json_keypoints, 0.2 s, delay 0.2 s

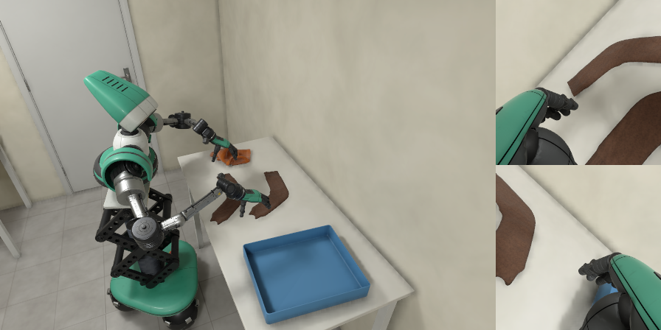R 545 -304 155, 10 1 -99, 95 30 10, 96, tips 15 -12 123, 21 106 124, 4 106 125, -13 107 122, -28 104 102. L 461 92 170, 0 0 -100, -100 0 0, 96, tips 15 12 123, 21 -106 124, 4 -106 125, -13 -107 122, -28 -104 102. Base. Camera 375 -1350 1123, 12 81 -57, 99 -16 -3
{"right": {"points": [533.2, -306.1, 274.4, 490.4, -322.0, 149.2, 600.3, -286.7, 160.9], "thumb": [14.9, -12.0, 123.1], "index": [21.1, 105.6, 124.2], "middle": [3.9, 106.3, 125.3], "ring": [-12.5, 106.7, 121.6], "little": [-28.2, 104.4, 102.2]}, "left": {"points": [461.0, 91.6, 290.0, 402.9, 91.6, 170.0, 518.9, 91.7, 170.0], "thumb": [15.1, 12.0, 123.1], "index": [21.1, -105.7, 124.2], "middle": [4.0, -106.2, 125.3], "ring": [-12.5, -106.9, 121.6], "little": [-28.1, -104.4, 102.2]}, "base": [0.0, 0.0, 0.000]}

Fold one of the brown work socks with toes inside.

{"right": {"points": [566.7, -239.2, 269.2, 523.9, -263.1, 145.3, 625.8, -208.4, 153.8]}, "left": {"points": [460.9, 91.7, 289.8, 402.8, 91.7, 169.8, 518.8, 91.8, 169.7]}, "base": [0.0, -0.1, 0.000]}
